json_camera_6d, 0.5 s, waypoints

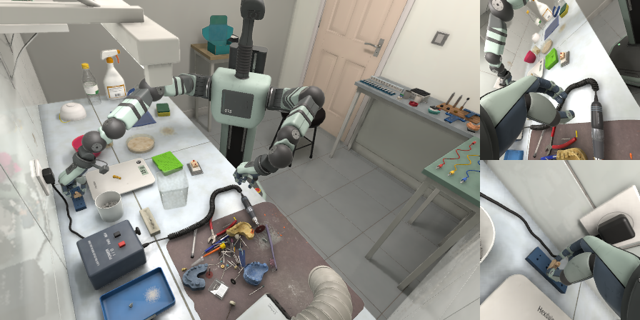R -555 114 862, -11 77 62, -81 30 -51, 9, tips 13 25 105, 13 55 105, 5 38 53, -8 35 47. L 19 81 885, -11 77 63, 86 39 -32, 24, tips 12 -21 105, 20 -58 105, 5 -58 105, -8 -34 55. Base. Camera 728, 11 -77 -62
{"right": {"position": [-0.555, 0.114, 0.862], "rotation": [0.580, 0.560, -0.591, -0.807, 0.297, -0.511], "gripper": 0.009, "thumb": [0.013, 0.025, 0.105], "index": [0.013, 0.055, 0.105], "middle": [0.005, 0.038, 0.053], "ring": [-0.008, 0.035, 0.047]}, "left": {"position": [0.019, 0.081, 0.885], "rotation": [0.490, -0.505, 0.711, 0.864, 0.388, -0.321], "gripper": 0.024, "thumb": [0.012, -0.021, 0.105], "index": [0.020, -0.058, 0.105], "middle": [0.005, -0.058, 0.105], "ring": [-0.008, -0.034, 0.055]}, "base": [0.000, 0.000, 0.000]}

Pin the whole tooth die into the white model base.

{"right": {"position": [-0.547, 0.105, 0.862], "rotation": [0.580, 0.560, -0.592, -0.807, 0.297, -0.511], "gripper": 0.000, "thumb": [0.014, 0.034, 0.102], "index": [0.014, 0.046, 0.103], "middle": [0.005, 0.038, 0.053], "ring": [-0.008, 0.036, 0.047]}, "left": {"position": [0.019, 0.081, 0.885], "rotation": [0.490, -0.505, 0.711, 0.864, 0.388, -0.321], "gripper": 0.024, "thumb": [0.012, -0.021, 0.105], "index": [0.020, -0.058, 0.105], "middle": [0.005, -0.058, 0.105], "ring": [-0.008, -0.034, 0.055]}, "base": [0.000, 0.000, 0.000]}
